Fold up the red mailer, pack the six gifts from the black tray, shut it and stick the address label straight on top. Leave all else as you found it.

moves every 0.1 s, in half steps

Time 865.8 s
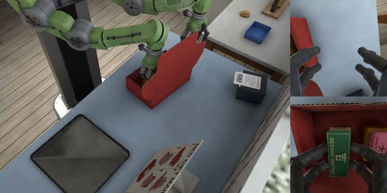C553 R509727443498600500572501570035t518475647i518526646m482525646r482474646e435678456 L557716488500600500582500557068t519542647i518459647m482458647r482542647e487678513

R501552504
R496528499
hold
hold
hold
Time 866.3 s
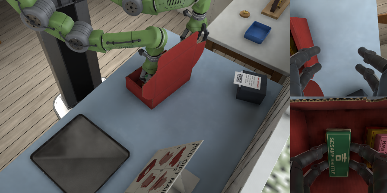C553 R509733443500600500572500569035t518475647i518526646m482525646r482474646e434681456 L557716488500600500582500557068t519542647i518459647m482458647r482542647e487678513

hold
hold
hold
R496496499
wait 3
Rt500505499i500493499m500493499r500507499
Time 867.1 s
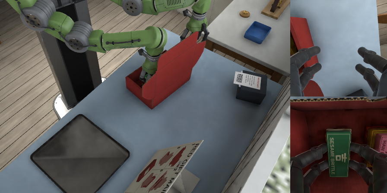C553 R509732443500600500572500569035t518475647i518526646m482525646r482474646e433681456 L557716488500600500582500557068t519542647i518459647m482458647r482542647e487678513

Rt500499500i500499500m500499500r500501500
Ri500501500m500501500r500499500
Rt500499500i500501500m500501500r500498500
Rt500498500i500502500m500502500r500498500
Rt500497500i500503500m500503500r500498500
Rt500495500i500505500m500505500r500496500
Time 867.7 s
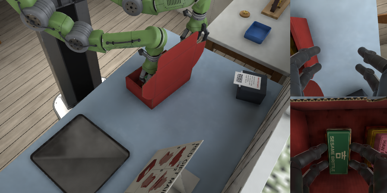C553 R509732443500600500572500569042t518471647i518529647m482528647r482471647e433681456 L557716488500600500582500557068t519542647i518459647m482458647r482542647e487678513

Ri500503500
hold
hold
R498482500
R496452499
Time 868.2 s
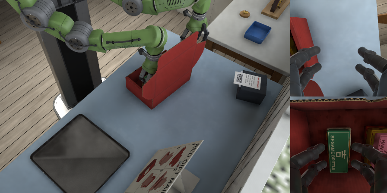C553 R509730442500600500572500569048t518468647i518532647m482532647r482468647e434681456 L557716488500600500582500557068t519542647i518459647m482458647r482542647e487678513

R487426487
R468414461
R446426432
R430452407
R421476393t500506500i500494500m500494500r500506500
